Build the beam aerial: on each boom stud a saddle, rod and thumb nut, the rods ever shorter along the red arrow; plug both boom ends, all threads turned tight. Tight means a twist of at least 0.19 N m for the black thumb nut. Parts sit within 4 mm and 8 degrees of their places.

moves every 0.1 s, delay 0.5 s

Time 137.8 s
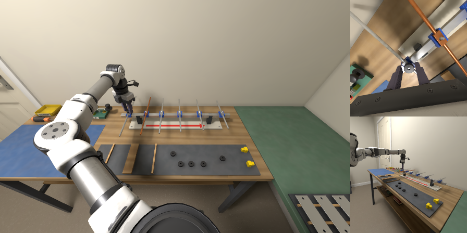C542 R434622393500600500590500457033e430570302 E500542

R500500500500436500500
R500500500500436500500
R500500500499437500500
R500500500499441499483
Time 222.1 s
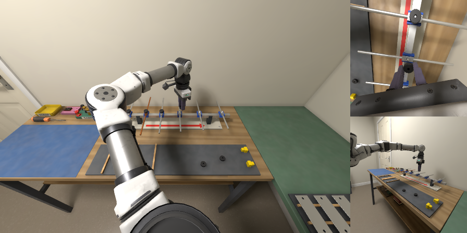C542 R509616393500600500462501593025e455556321 E500542

R500506500
R500506500
R500505500
hold
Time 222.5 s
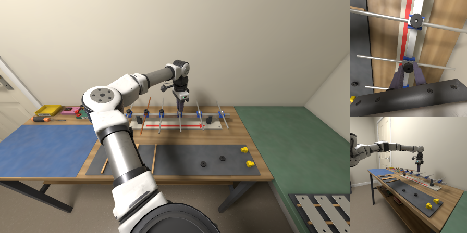C542 R508619393500600500463501593025e453556320 E500542

hold
R500501500501523500500
R500501500501547500500
R500501500501560500500
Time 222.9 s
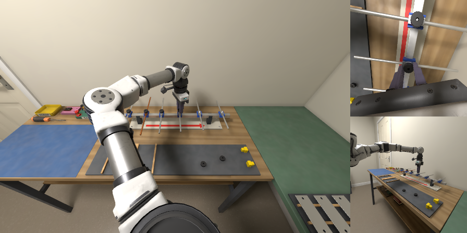C542 R508621392500600499463501593025e453558320 E500542

R500501500501561500500
R500501500501562500500
R500501500501562499500
R500501500502562499500
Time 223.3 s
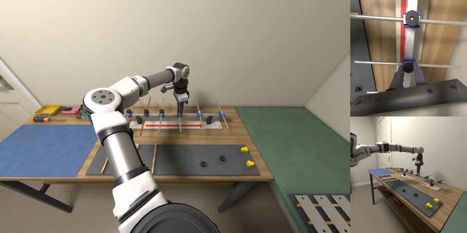C542 R508621392500600499481501598025e453558320 E500542

R499501500502562499500
R499501500501562499500
R499501500501561499500
R500501500501561499500
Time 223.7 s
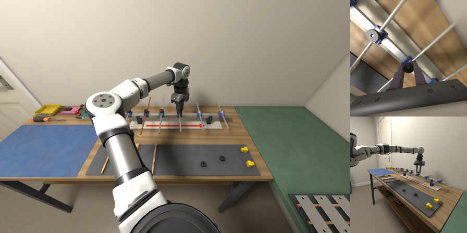C542 R508621392499600499569501572025e452562321 E500542

R499501500500562499500
R499501500500562499500
R499501500500562499500
R499501500500561499500
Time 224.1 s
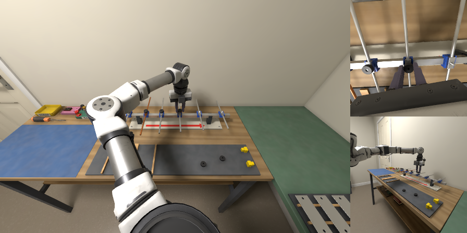C542 R508621392499600500600501506025e452565321 E500542

R499501501500561499500
R499501501501561500500
R499501501501561500500
R500501501501561500500
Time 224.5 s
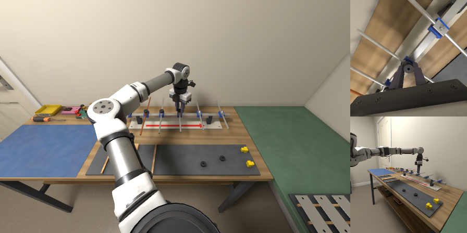C542 R508621392500600500570500429025e451567322 E500542

R500501501501562500500
R500501501501562500500
R499501501501561499500
R499501500501561499500
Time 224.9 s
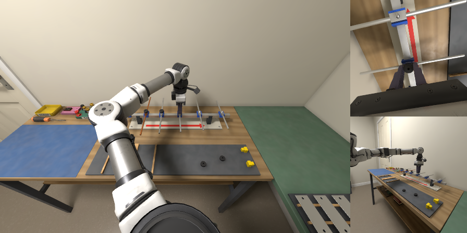C542 R508621392500600500482500402025e451570322 E500542

R500501500501561499500
R500501500501561499500
R500501500501557499510
R500501500501538499508
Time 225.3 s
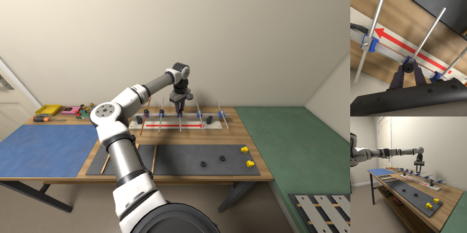C542 R508621392500600499414499449025e451572323 E500542

hold
hold
R500499500500496500500
R500499500500476500500
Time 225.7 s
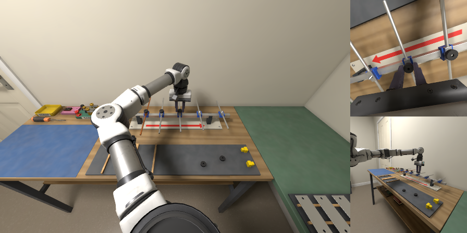C542 R508621392500600499402500520025e451573323 E500542

R500499500500453500500
R500499500499439500500e499500499
R500499500499437500500
R500500500499437500500
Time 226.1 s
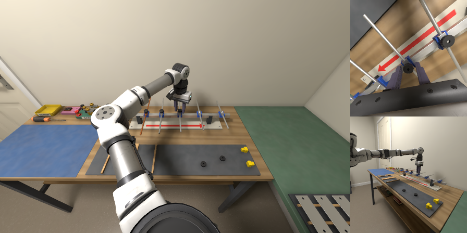C542 R508621392500600500409500542033e451573323 E500542

R500501500500437500500
R500500500500437500500
R500500500499437500500
R500500500499436500500
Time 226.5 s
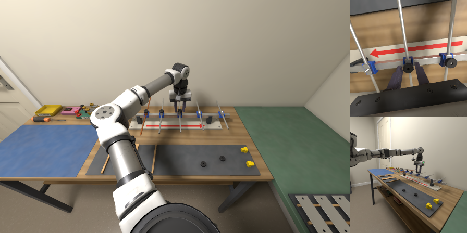C542 R508621392500600500405500469033e451573323 E500542

R500500500499436500500
R500499500500437500500
R500499500500437500500
R500500500500437500500
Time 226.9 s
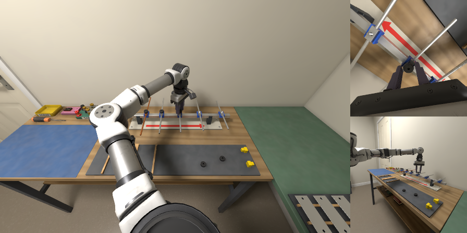C542 R508622392500600500453500412033e451572322 E500542

R500501500499437500500
R500500500499437500500
R501500500499436500500e501497499
R500500500500436500500
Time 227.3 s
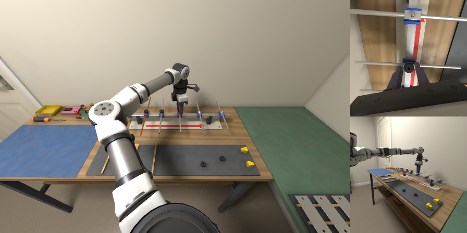C542 R508621392500600500539500408033e451569322 E500542

R500500500500437500500
R500499500500437500500
R501500500499437500500
R500501500499437500500
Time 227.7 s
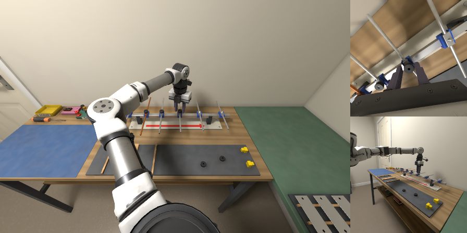C542 R508621392500600500598500482033e451566322 E500542

R500500500499437500500
R500500500500437500500
R500500499499440500483e501493499
R500500500499461500500
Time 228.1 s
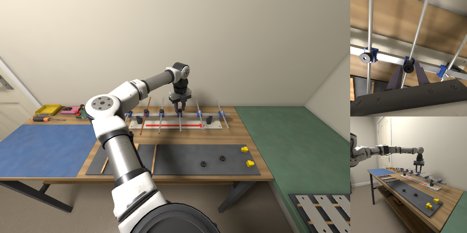C542 R508621392500600500583500556033e451564321 E500542

R500500500500484500500
hold
R500500500500500500500
hold
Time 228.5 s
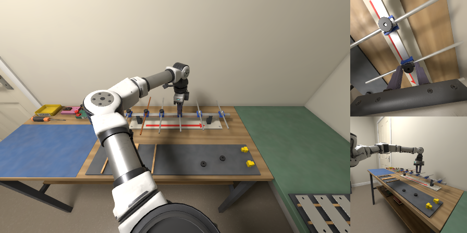C542 R508621392500600500510500599033e452560320 E500542

hold
R500500500500525500500
R500499500501549500500
R500499500501562500500
R500499500501563500500
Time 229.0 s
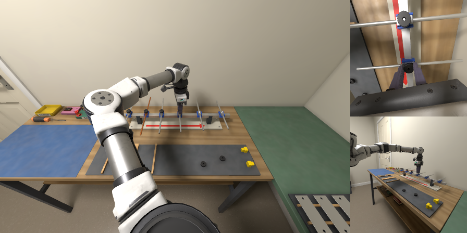C542 R508621392500600500486500599025e452559320 E500542

R500499500501563500500
R500499500501563499500
R500499500501563499500
R500499500501564499500
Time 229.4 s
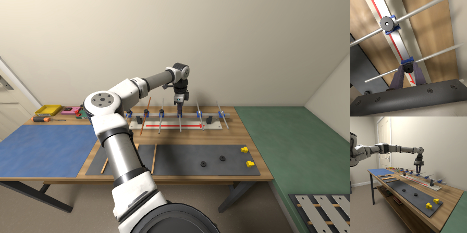C542 R508621392500600500538500592025e452561321 E500542

R500499500501564499500
R500499500501563499500
R500499500501563499500
R500499500501563499500
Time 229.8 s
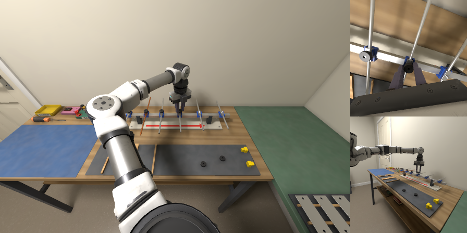C542 R508621392499600499592501540025e452564321 E500542

R499499500501564499500
R499499500500564499500
R499499500500563499500
R499499500500563500500
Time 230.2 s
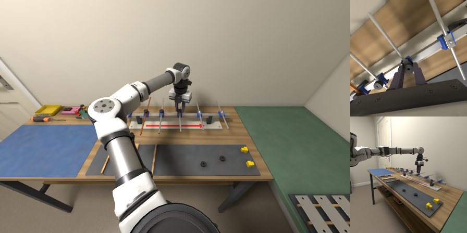C542 R508621392499600500583501445025e451567322 E500542

R499499500501563500500
R499499500501563500500
R499499500501563500500
R499499500501564500500
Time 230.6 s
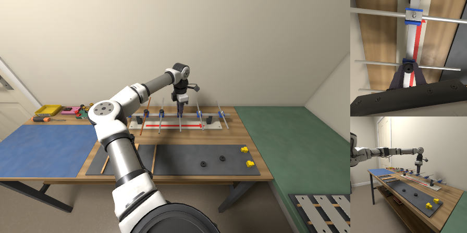C542 R508621392500600500510500401025e451570322 E500542

R499499500501564500500
R499499501501563499500
R499499501501563499500
R499499501501559499510
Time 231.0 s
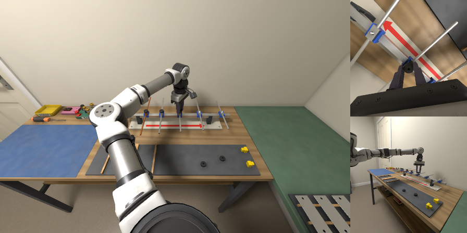C542 R508621392500600499430499429025e451571322 E500542

R499499500501539499508
R499499500501516499500
hold
hold
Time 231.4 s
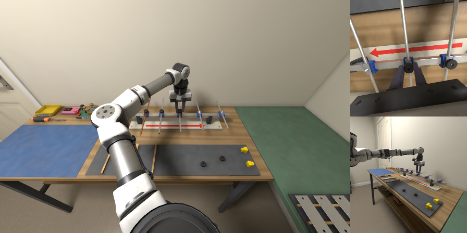C542 R508621392499600499400499498025e451573323 E500542

hold
R501501500500496500500
R501501500500476500500
R500500500500453500500
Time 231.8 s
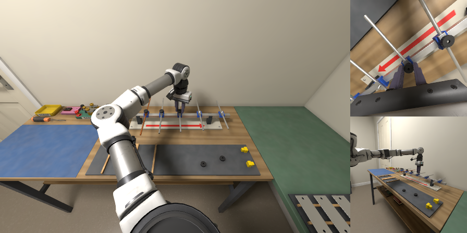C542 R508621392500600500410500543035e451573323 E500542

R500500500499440500500e500501500
R500500500499437500500
R501500501499437500500
R500500500500436500500
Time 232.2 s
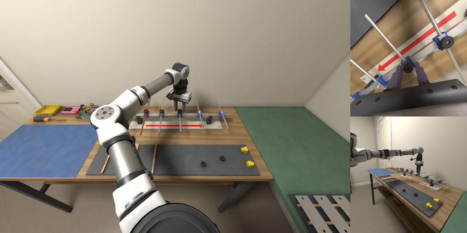C542 R508621392500600500405500531033e451573322 E500542

R500500500500436500500
R500500500500437500500
R500500500499437500500
R500500500499437500500
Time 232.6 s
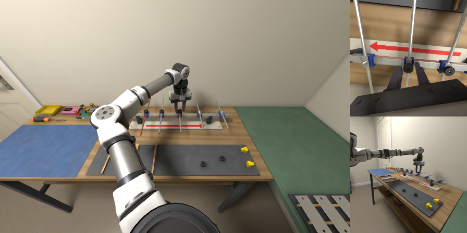C542 R508622392500600500409500459033e451573323 E500542

R500500500499437500500
R500500500500437500500
R500500500500436500500
R500500500500436500500
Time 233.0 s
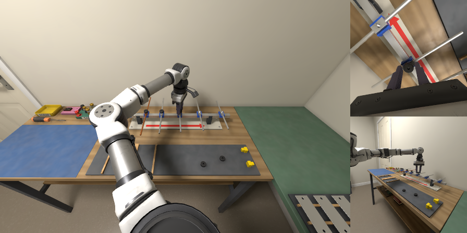C542 R508621392500600500474500403033e451571322 E500542

R500500500499437500500
R500500500499437500500e500498499
R500500500500437500500
R501500500500437500500
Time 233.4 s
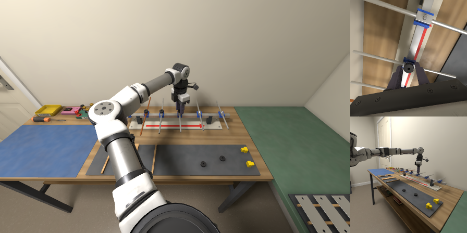C542 R508622392500600500567500426033e451568322 E500542

R500499500500437500500
R500500500499437500500
R500500500499436500500
R500500500499436500500
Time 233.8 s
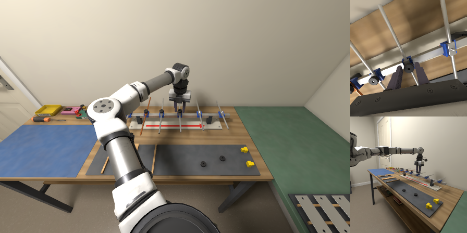C542 R508621392500600500600500504033e451566322 E500542

R500500500500437500500
R500500500500441500483
R500500500499461500500
hold
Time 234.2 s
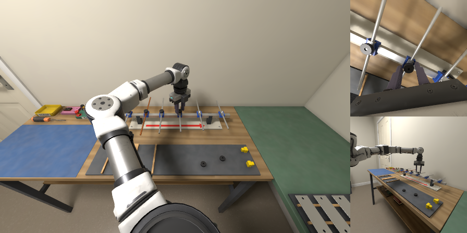C542 R508621392500600500560500580033e452563321 E500542

R500500500500497500500
hold
hold
hold
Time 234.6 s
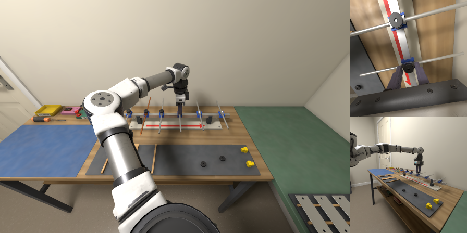C542 R508621392500600500492500600033e452560320 E500542

hold
hold
hold
R500500500500525500500
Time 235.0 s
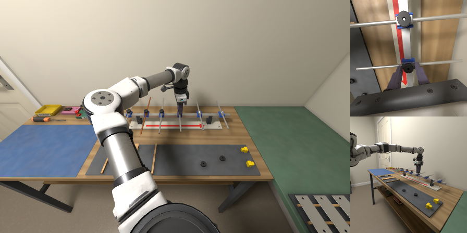C542 R508621392500600500485500599026e452559320 E500542

R500500500500549500500
R500500500501562500500
R500500500501563500500
R500500500501564500500
R500500500501564499500
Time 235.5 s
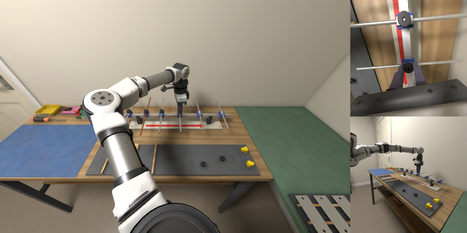C542 R508621392500600500496500600025e452559320 E500542

R500500500501563499500
R500500500501563499500
R500500500501563499500
R500500500501564499500
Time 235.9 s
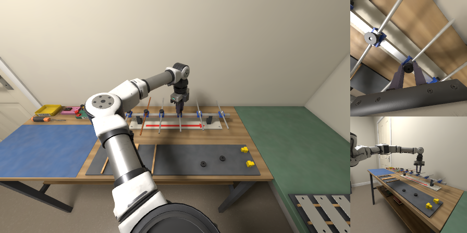C542 R508621392500600499574501567025e452563321 E500542

R500500500501564499500
R499500500501563499500
R499500500500563499500
R499500500500563499500
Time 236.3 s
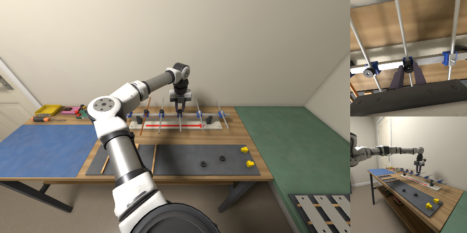C542 R508621392499600499599501486025e452566322 E500542

R499500500500563500500
R499500500501563500500
R499500500501563500500
R499500500501564500500
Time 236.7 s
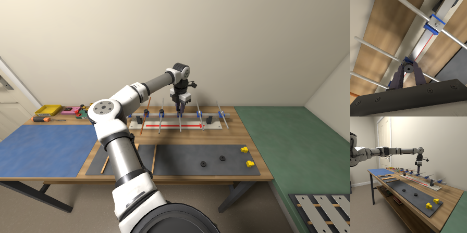C542 R508621392500600500561500421025e451568322 E500542

R499500500501564500500
R499500500501563500500
R499500500501563499500
R499500501501563499500
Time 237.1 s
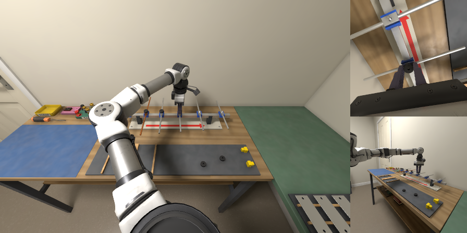C542 R508621392500600499467500406025e451571322 E500542

R499500501501563499500
R499500501501559499510
R499500500501539499508
R499500500501517499500
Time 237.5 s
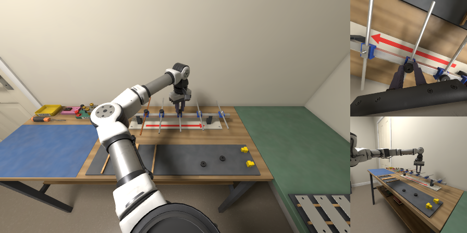C542 R508621392500600499406499466025e451572323 E500542

R500500500
R501500500500496500500
R501500500500475500500
R500500500500452500500e500500500
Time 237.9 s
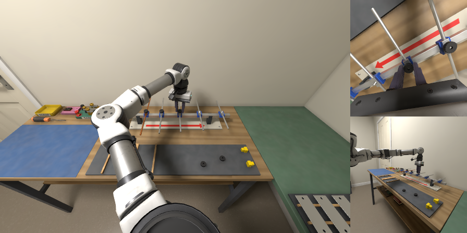C542 R508621392499600499408500540030e451573323 E500542

R500500500500439500500
R500500501499437500500
R500500501499437500500
R500500500499437499500
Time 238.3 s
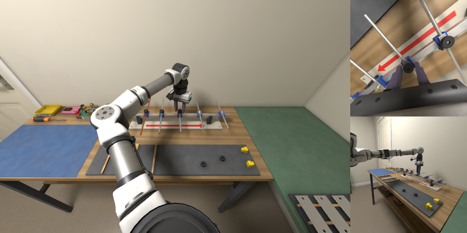C542 R508621392500600500405500531033e451573323 E500542

R500500499500437500500
R500500500500437500500
R500500500499437500500e500498500
R500500500499436500500
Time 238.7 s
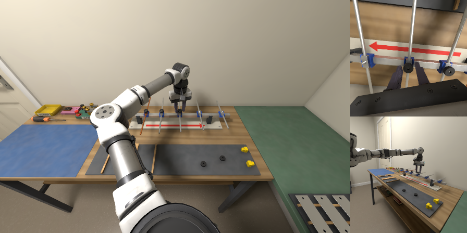C542 R508621392500600500409500458033e451572322 E500542

R500500500499436500500
R501500500500437500500
R500500500500437500500
R500500500500437500500
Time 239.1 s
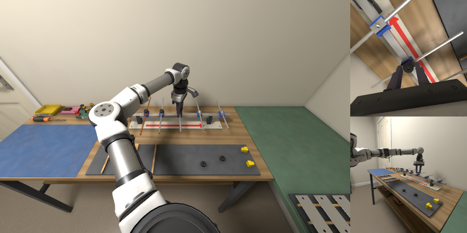C542 R508621392500600500485500401033e451570322 E500542

R500500500499437500500
R500499500499437500500
R500500500499437500500e500495498
R500500500500436500500
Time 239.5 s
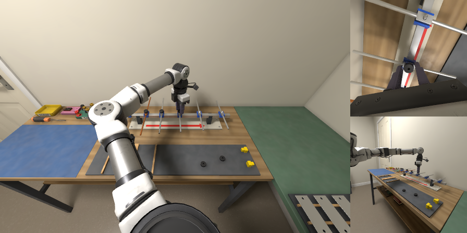C542 R508622392500600500558500419033e451569322 E500542

R500500500500436500500
R500499500499437500500
R500500500499437500500e501494499
R501500500499437500500
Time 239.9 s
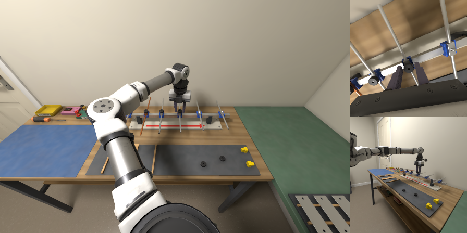C542 R508621392500600500600500493033e451566322 E500542

R501500500499437500500
R500500500500441500483
R500500500500461500500
hold
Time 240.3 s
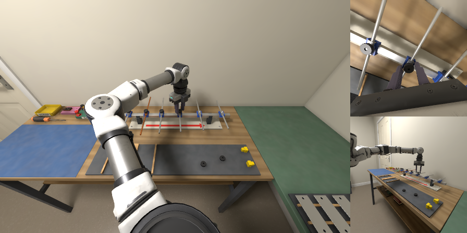C542 R508621392500600500560500580033e452563321 E500542

R500500500499497500500
hold
hold
R500500500500525500500
